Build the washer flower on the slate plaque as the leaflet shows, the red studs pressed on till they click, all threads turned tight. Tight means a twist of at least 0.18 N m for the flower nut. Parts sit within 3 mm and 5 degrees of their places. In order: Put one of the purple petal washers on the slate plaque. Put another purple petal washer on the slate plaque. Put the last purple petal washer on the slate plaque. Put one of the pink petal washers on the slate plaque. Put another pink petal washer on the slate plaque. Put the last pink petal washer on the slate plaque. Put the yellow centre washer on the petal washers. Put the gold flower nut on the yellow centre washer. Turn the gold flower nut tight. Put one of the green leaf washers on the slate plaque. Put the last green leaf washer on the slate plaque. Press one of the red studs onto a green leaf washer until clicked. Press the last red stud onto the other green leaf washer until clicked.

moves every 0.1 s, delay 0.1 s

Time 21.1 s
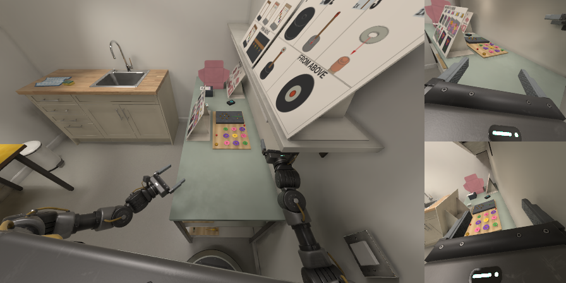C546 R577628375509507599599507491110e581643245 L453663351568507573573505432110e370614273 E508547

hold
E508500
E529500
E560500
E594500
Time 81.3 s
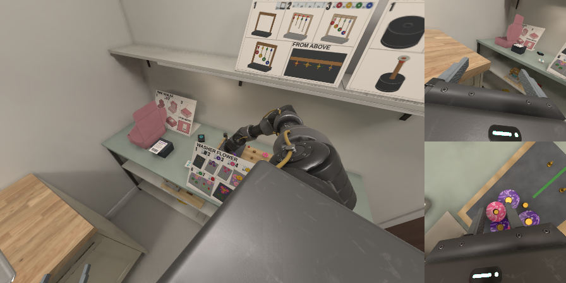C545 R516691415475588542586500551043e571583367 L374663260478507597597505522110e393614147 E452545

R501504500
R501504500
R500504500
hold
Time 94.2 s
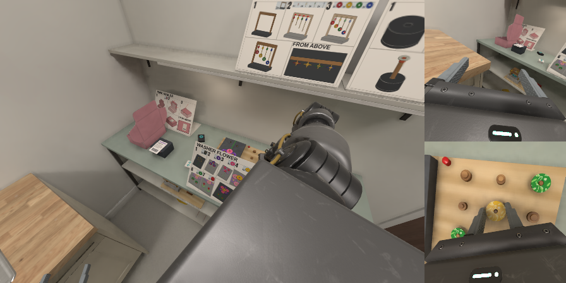C545 R588698404506588547599500487042e594575357 L374663260478507597597505522110e393614147 E452545

R500488501
R500484500
R493480501500498500500
R481475504500495500500
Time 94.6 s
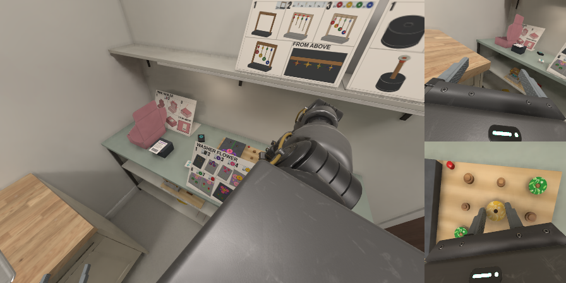C545 R588694404506588548599500487042e595571357 L374663260478507597597505522110e392614147 E452545

R467476507500491500500
R455481509499488500500
R448488510499486500500
R445492511500485500500
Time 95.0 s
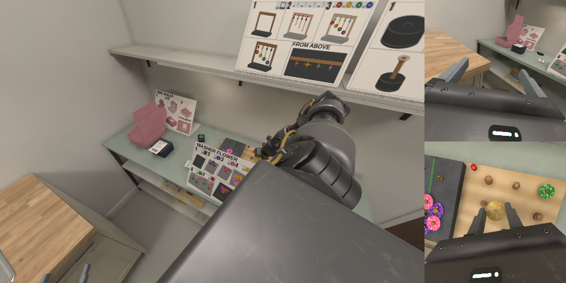C545 R577685406501588548600500498042e596565358 L374663260478507597597505522110e392614148 E452545

R445494511500485500500
R444495511500485500500e483509510
R445496511500485500500
R444497511500485501500
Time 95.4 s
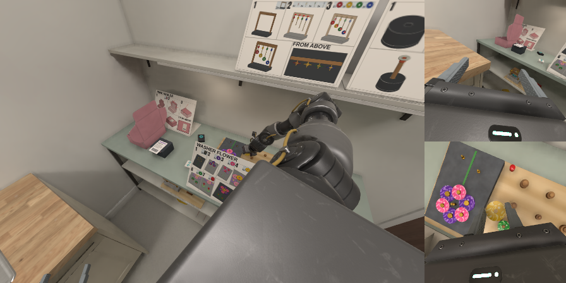C545 R555682410492588547598500518042e592568360 L374663260478507597597505522110e392614147 E452545

R446500510500486500500
R448502510500488500500
R456507508500492500500
R471513506
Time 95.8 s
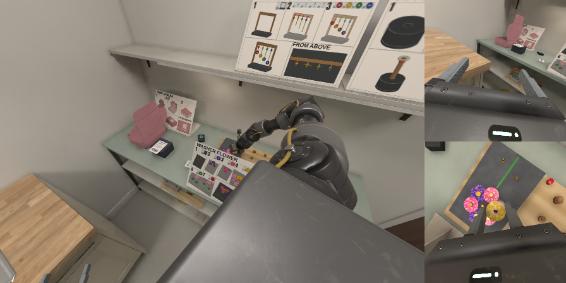C545 R534682415483588544593500537042e583573364 L374663260478507597597505522110e393614147 E452545

R485516503
R494514501
R499509499
R501506499
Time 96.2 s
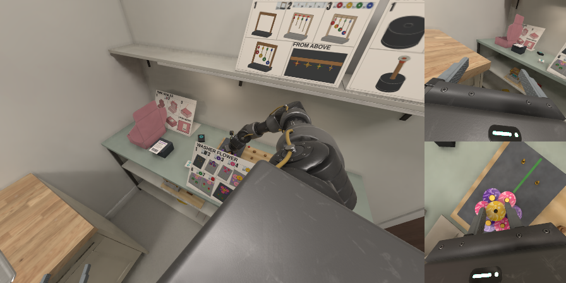C545 R525688416481588544592500540042e576579366 L374664260478507597597505522110e393614147 E452545

hold
R500501500
hold
hold
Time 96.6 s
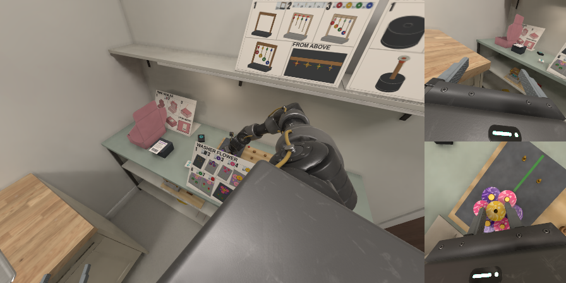C545 R525689416481588544592500540042e576581366 L374663260478507597597505522110e393614147 E452545

R501501499
R501502498
R501504498
R501504499
R501505499
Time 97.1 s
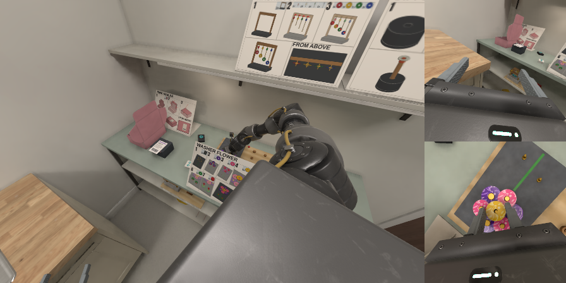C545 R526690416481588544592500540042e575581365 L374663260478507597597505522110e392614147 E452545

R500505499
R499505499
R499504500
R500503500
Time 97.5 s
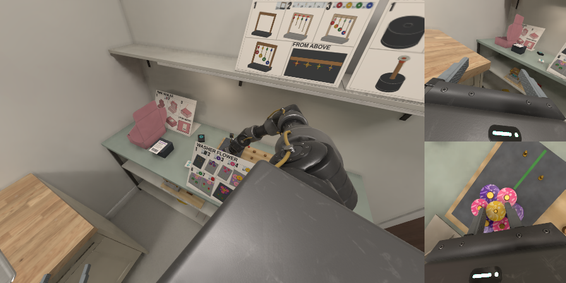C545 R526692415481588544592500540042e575582365 L374663260478507597597505522110e393614147 E452545

R500500500
hold
hold
hold
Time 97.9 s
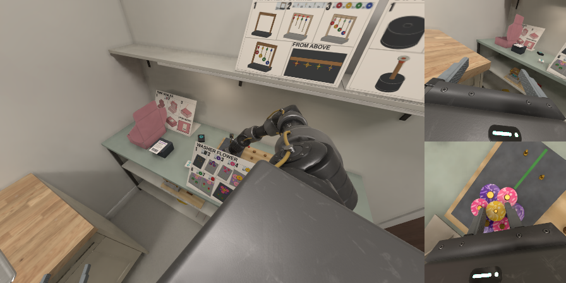C545 R526693415481588544592500540042e575583365 L374663260478507597597505522110e393614148 E452545

hold
hold
R500499500500500500510
R500499500500500500509
hold
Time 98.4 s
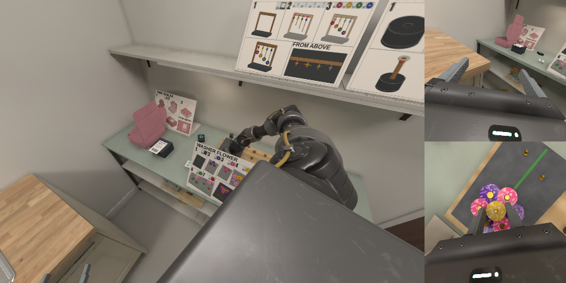C545 R526693415481588544592500540051e575583365 L374663260478507597597505522110e393614147 E452545

hold
hold
R500494500
R501486499
R510480491499497499500
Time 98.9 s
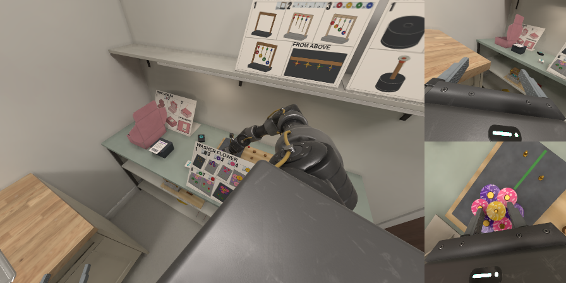C545 R526690415481588544592500540051e576581365 L374663260478507597597505522110e393614147 E452545

R523479480496494497500
R535484470494491495500
R542490464492490494500
R546497460491488493500
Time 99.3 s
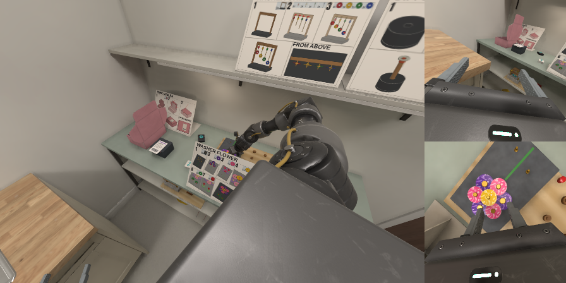C545 R535684407482591537588498548051e584574364 L374663260478507597597505522110e393614148 E452545

R547501459491487493500
R546503459491487493500
R546502459490487492500
R547502460490487492500
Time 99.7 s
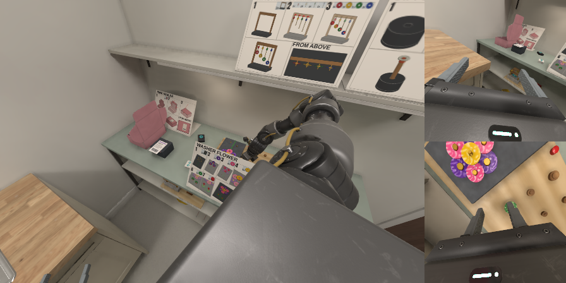C545 R554684391486596523578496562051e593565360 L374663260478507597597505522110e393614147 E452545

R548502460490487492500
R547503460491487493500
R547503460491487493500
R546504460492488494500
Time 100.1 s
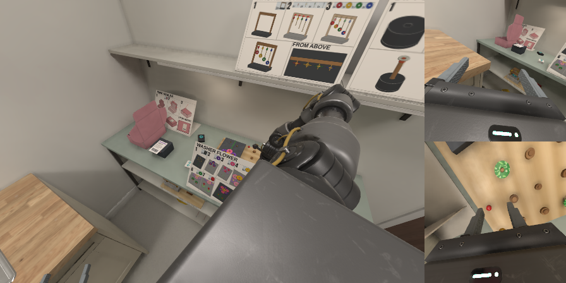C545 R572685375494599509565497576051e599559356 L374663260478507597597505522110e393614147 E452545

R545506461493490494500
R538511468495494496500
R528517477
R516519487
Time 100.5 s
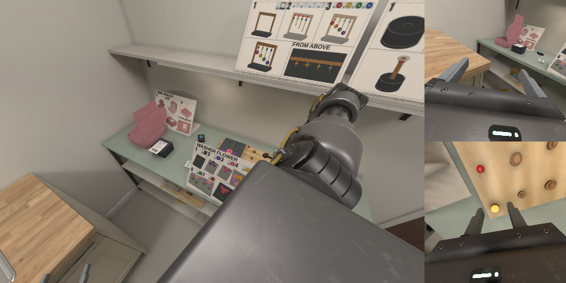C545 R589688362500600500556500583051e602557354 L374663260478507597597505522110e393614148 E452545

R506516495
R500511499
R500506500
R500503500
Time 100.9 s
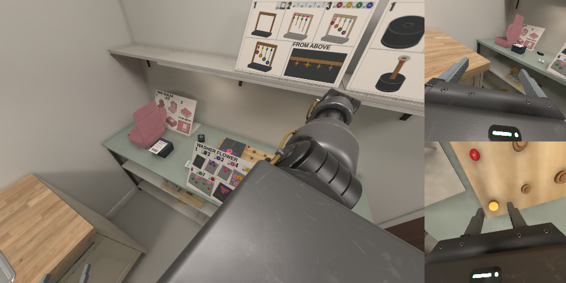C545 R591694359500600500556500583051e600562355 L374663260478507597597505522110e393614147 E452545

hold
hold
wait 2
R500504498500500500485
R499509497
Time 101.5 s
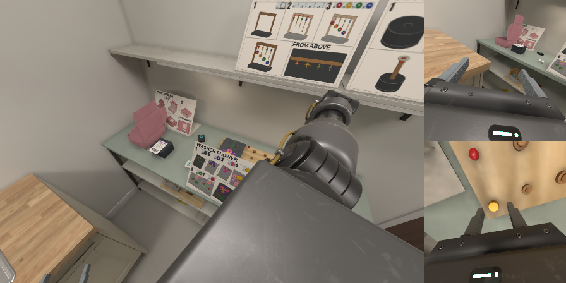C545 R591695359500600500556500583051e600563355 L374663260478507597597505522110e393614147 E452545

R499512496
R500511498
R500508499
R500505500
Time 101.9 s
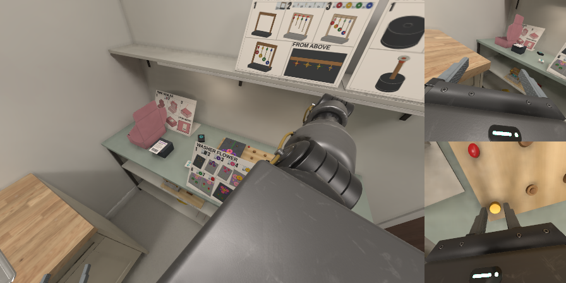C545 R591699358500600500556500583036e599566355 L374663260478507597597505522110e393614147 E452545

hold
R500501499
hold
hold
R500500500500500500464
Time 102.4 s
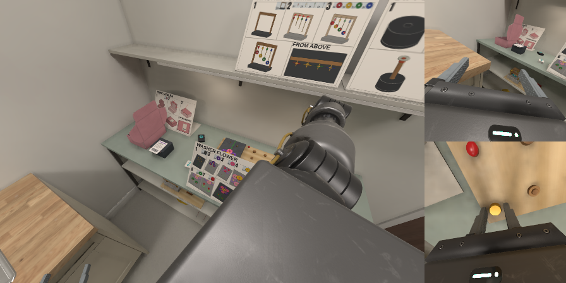C545 R591700358500600500556500583036e598568356 L374663260478507597597505522110e393614147 E452545

hold
hold
hold
hold
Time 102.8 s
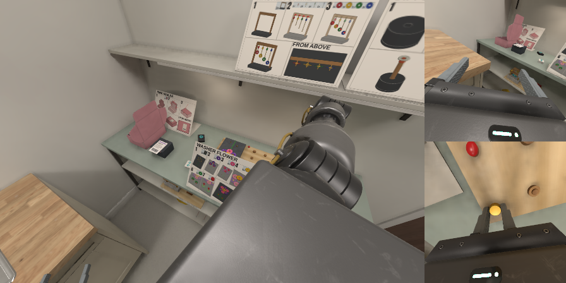C545 R591700358500600500556500583025e598568355 L374663260478507597597505522110e393614147 E452545

hold
R500497500
R500493500
R499488500
R499482501
R493477507500498500500
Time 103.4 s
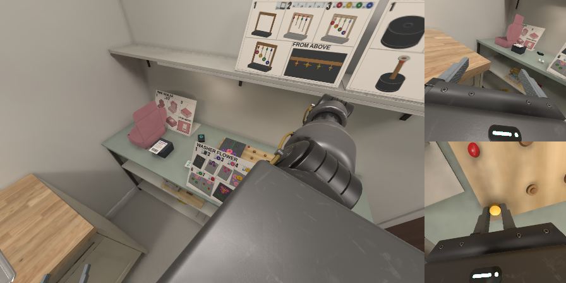C545 R591698358500600500556500583025e599566355 L374663260478507597597505522110e392614147 E452545

R482474516500495500500
R468476527500492500500
R460481534500489500500
R455488538499488500500
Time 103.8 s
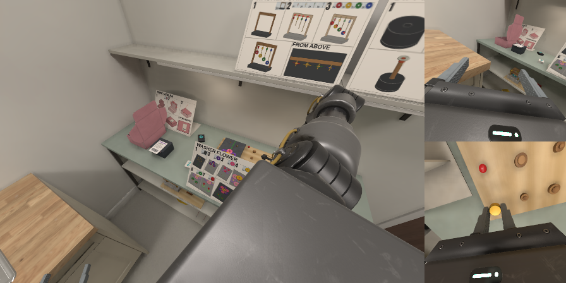C545 R585688364500600501551500586025e600558355 L374663260478507597597505522110e392614148 E452545

R455493539499487499500
R455495540500487499500
R454495540500487500500e474518516
R454495540500487500500e470517517
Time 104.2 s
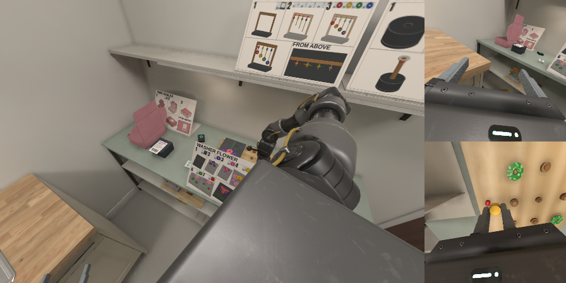C545 R567685379500600500535500594025e595563359 L374663260478507597597505522110e393614147 E452545

R453495540501486500500e466516518
R454496539500487500500
R454496539500487500500
R454497539500488500500
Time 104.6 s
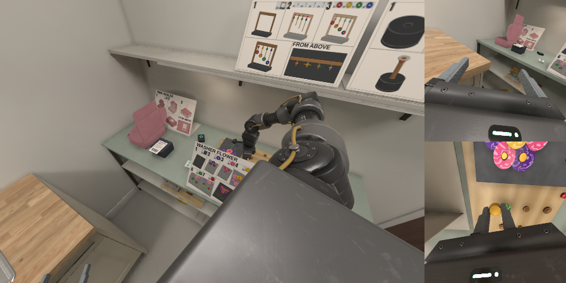C545 R547682397500600499515501599025e578572367 L374663260478507597597505522110e393614147 E452545

R454499539501489499500
R460504535501493499500
R468511527
R480516517501499500500
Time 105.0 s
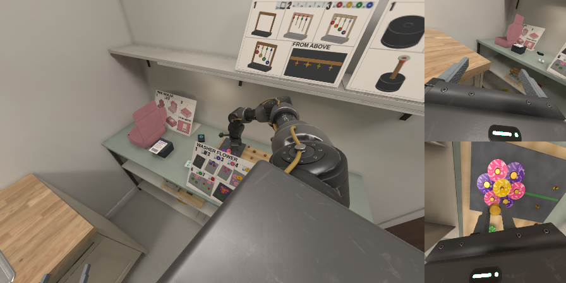C545 R531682410500600499503501600025e562577371 L374663260478507597597505522110e392614147 E452545

R491516508
R499512502
R502507499500500500500
R501503500
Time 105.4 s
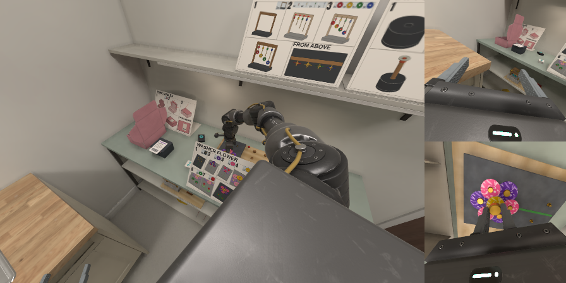C545 R526688414500600500502500600025e552582372 L374663260478507597597505522110e393614147 E452545

hold
hold
hold
hold
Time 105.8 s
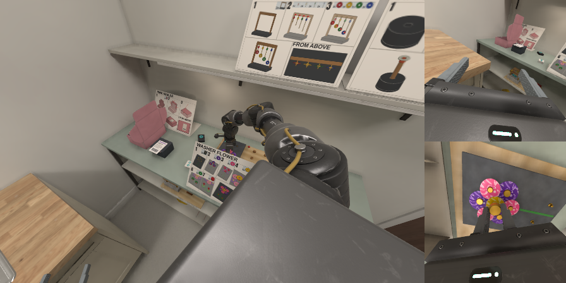C545 R526689414500600500502500600025e551583372 L374663260478507597597505522110e393614147 E452545

hold
R501501500
R501503500
R501504500
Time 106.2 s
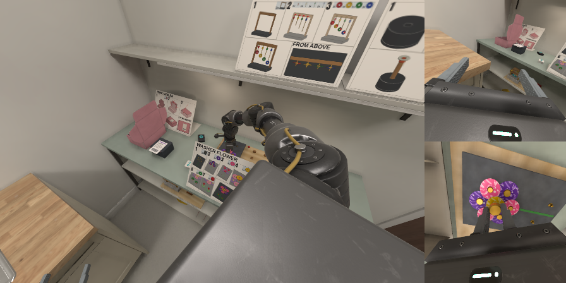C545 R526689414500600500502500600025e551583372 L374663260478507597597505522110e392614147 E452545

R501504500
R501504500
R500503499
R500503499
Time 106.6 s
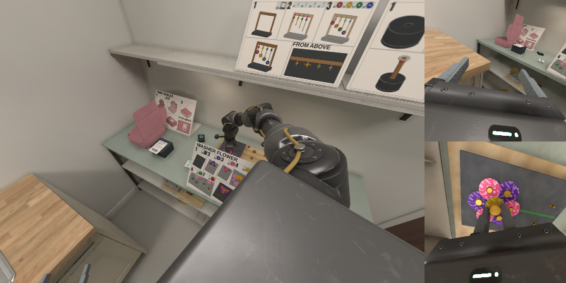C545 R526691414500600500502500600025e550584371 L374663260478507597597505522110e393614147 E452545

R500502500
hold
R500499500
hold
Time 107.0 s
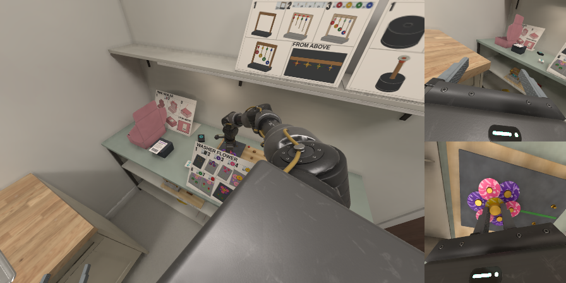C545 R526692414500600500502500600025e550585371 L374663260478507597597505522110e392614147 E452545

hold
hold
hold
hold
R500499500500512500500
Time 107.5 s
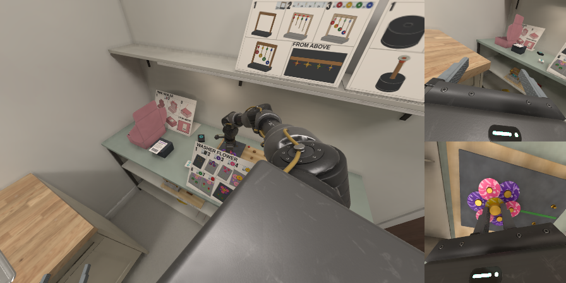C545 R526692414500600500502500600025e550585371 L374663260478507597597505522110e392614147 E452545

R500499500500527500500
R500500500500543500500
R500500500500554500500
R500500500500559500500
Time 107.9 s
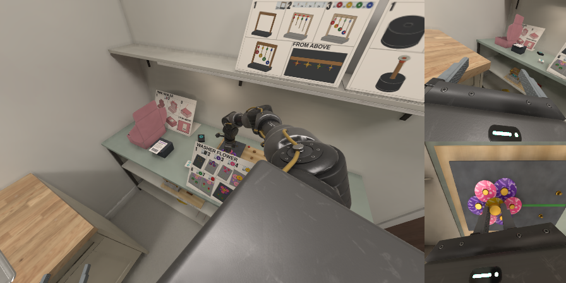C545 R526692414500600500533500594025e550586371 L374663260478507597597505522110e392614147 E452545

R500500500500561500500
R500500500500561500500
R500500500500560500500
R500500500500561500500
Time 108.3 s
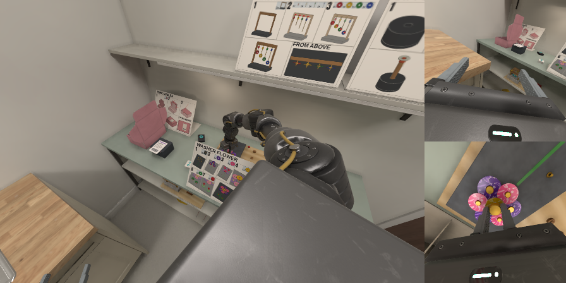C545 R526692414500600500592500540025e551589369 L374663260478507597597505522110e393614147 E452545

R500500500500561500500
R500500500500561500500
R500500500500561500500
R500500500500561499500
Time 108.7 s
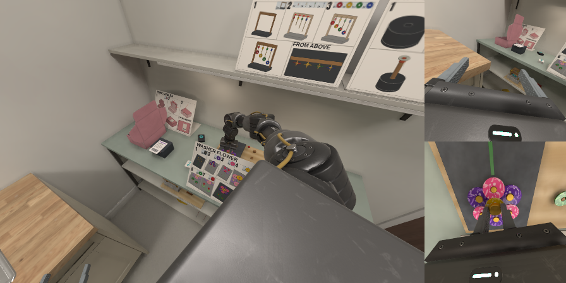C545 R526692414500600500591500459025e551592368 L374663260478507597597505522110e393614147 E452545

R500500500500561499500
R501500500500561500500
R501500500500561500500
R501500500500561500500
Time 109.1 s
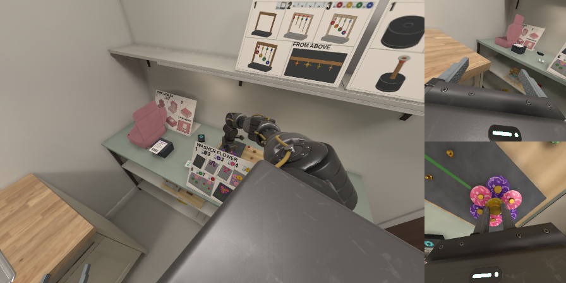C545 R526692414500600500531500405025e551595366 L374663260478507597597505522110e393614147 E452545

R501500500500560499500
R501500499500561499500
R501500499500561500500
R500500499500561500500
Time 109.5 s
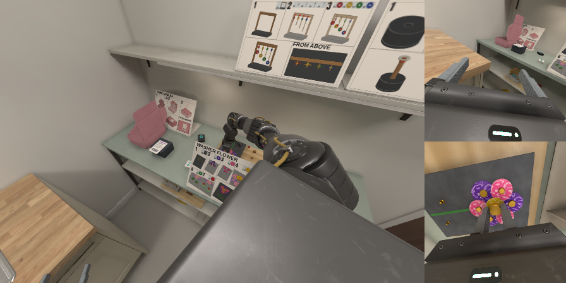C545 R526692414500600500450500413025e551598365 L374663260478507597597505522110e393614147 E452545

R500500499500561500500
R500500499500561500500
R500500499500559500500
R500500499500551500500
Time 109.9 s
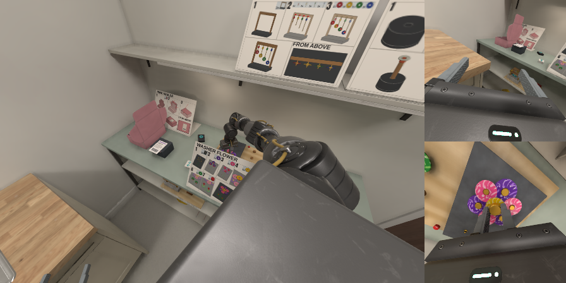C545 R526692414500600500402500479025e551601363 L374663260478507597597505522110e393614147 E452545

R500500499500542500500
R500500499500533500500
R500500499500526500500
R500500499500515500500
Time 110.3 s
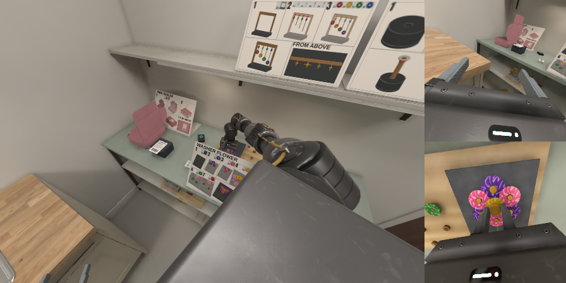C545 R526692414500600500408500539025e551603362 L374663260478507597597505522110e393614147 E452545

hold
hold
hold
R500500499500500500510
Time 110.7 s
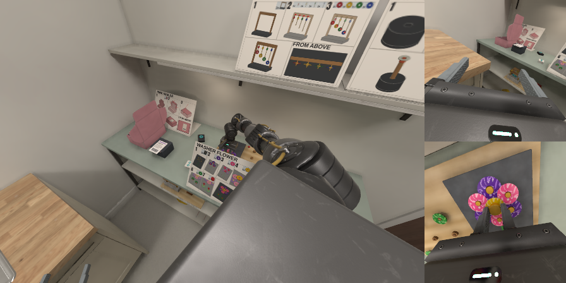C545 R527692414500600500414500551025e551603361 L374663260478507597597505522110e393614147 E452545

hold
hold
R499499500500499500500
R499499500500492500500
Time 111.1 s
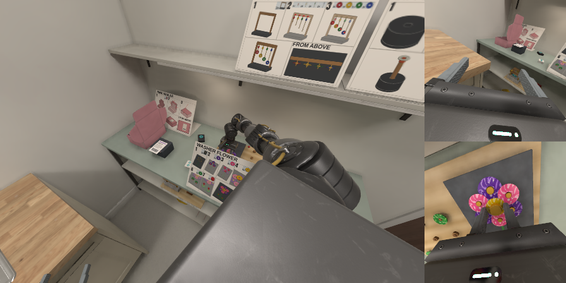C545 R526692414500600500414500551035e551603362 L374663260478507597597505522110e393614147 E452545

R500500500500481500500
R500500500500466500500
R500500500500452500500
R500499500500442500500
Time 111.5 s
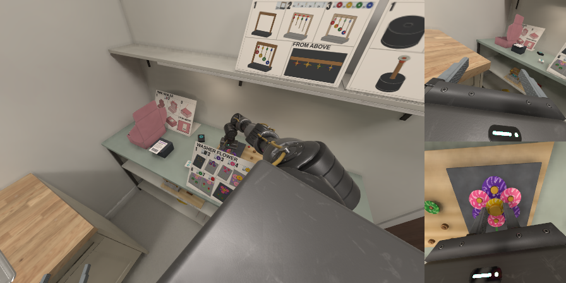C545 R526692414500600500402500522035e551603362 L374663260478507597597505522110e393614147 E452545

R500500500500439500500
R500500500500439500500
R500500500500440500500
R500499500500439500500
